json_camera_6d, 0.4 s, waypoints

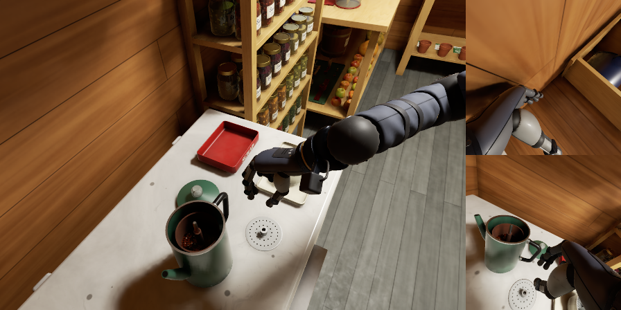R 59 85 574, -13 75 65, -83 -44 35, 24, tips 15 28 124, 24 66 126, 7 66 125, -10 40 65, -21 39 59. L -171 238 120, -38 -74 55, 89 -15 42, 96, tips 15 12 123, 21 -106 124, 4 -106 125, -13 -107 122, -28 -104 102. Camera 649, -6 -67 -74
{"right": {"position": [0.059, 0.085, 0.574], "rotation": [-0.547, 0.491, -0.678, -0.827, -0.444, 0.345], "gripper": 0.024, "thumb": [0.015, 0.028, 0.124], "index": [0.024, 0.066, 0.126], "middle": [0.007, 0.066, 0.125], "ring": [-0.010, 0.040, 0.065], "little": [-0.021, 0.039, 0.059]}, "left": {"position": [-0.171, 0.238, 0.120], "rotation": [0.227, -0.650, -0.725, 0.895, -0.154, 0.419], "gripper": 0.096, "thumb": [0.015, 0.012, 0.123], "index": [0.021, -0.106, 0.124], "middle": [0.004, -0.106, 0.125], "ring": [-0.013, -0.107, 0.122], "little": [-0.028, -0.104, 0.102]}}

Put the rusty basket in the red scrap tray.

{"right": {"position": [-0.001, 0.078, 0.528], "rotation": [-0.432, 0.605, -0.669, -0.899, -0.354, 0.259], "gripper": 0.023, "thumb": [0.014, 0.028, 0.124], "index": [0.024, 0.066, 0.126], "middle": [0.007, 0.066, 0.125], "ring": [-0.010, 0.040, 0.066], "little": [-0.021, 0.039, 0.059]}, "left": {"position": [-0.172, 0.238, 0.120], "rotation": [0.227, -0.650, -0.725, 0.895, -0.155, 0.419], "gripper": 0.096, "thumb": [0.015, 0.012, 0.123], "index": [0.021, -0.106, 0.124], "middle": [0.004, -0.106, 0.125], "ring": [-0.013, -0.107, 0.122], "little": [-0.028, -0.104, 0.102]}}
